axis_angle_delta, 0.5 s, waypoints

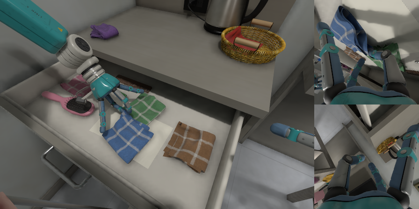R 345 -130 238, 77 18 -61, 59 15 79, 16, tips 0 -15 123, 96 0 109, 0 15 123, -96 0 108. L 345 280 44, 0 -67 -74, 4 74 -67, 18, tips 0 16 123, 92 0 112, 0 -16 123, -91 0 113. Base. Head 31 49. Camera 143 41 411, 56 34 -75, 52 -85 0

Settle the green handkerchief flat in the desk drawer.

right position: 0.0 0.0 0.0; rotation: -0.75 0.66 -0.11 0.4; gripper: 1.6; thumb: 0.0 0.0 0.0; index: 0.1 0.0 -0.1; middle: 0.0 0.0 -0.1; ring: 0.0 0.0 0.0
left position: 0.6 0.4 0.3; rotation: 0.21 0.17 0.96 1.3; gripper: 1.8; thumb: 0.0 0.0 0.0; index: 0.4 0.0 -0.3; middle: 0.0 -0.1 0.0; ring: -0.3 0.0 -0.3
base: 0.0 0.0 0.0
head: -0.1 -0.2
